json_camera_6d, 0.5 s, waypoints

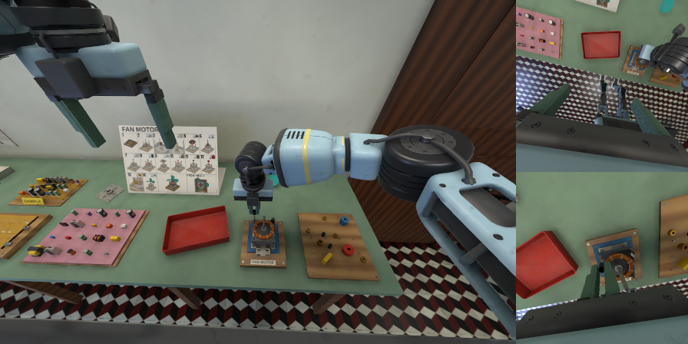R -12 124 564, 1 74 67, 100 2 -4, 10. L -201 -53 274, 0 74 67, 100 2 -2, 110. Base. Head 2 42. Camera 608, 0 -74 -67
{"right": {"position": [-0.012, 0.124, 0.564], "rotation": [0.041, -0.668, 0.743, 0.999, 0.021, -0.037], "gripper": 0.010}, "left": {"position": [-0.201, -0.053, 0.274], "rotation": [0.032, -0.669, 0.743, 0.999, 0.020, -0.025], "gripper": 0.110}, "base": [0.000, 0.000, 0.000], "head": [0.034, 0.734]}

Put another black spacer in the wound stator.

{"right": {"position": [-0.011, 0.136, 0.571], "rotation": [0.042, -0.667, 0.744, 0.999, 0.021, -0.037], "gripper": 0.007}, "left": {"position": [-0.201, -0.053, 0.274], "rotation": [0.032, -0.669, 0.743, 0.999, 0.020, -0.025], "gripper": 0.110}, "base": [0.000, 0.000, 0.000], "head": [0.034, 0.734]}
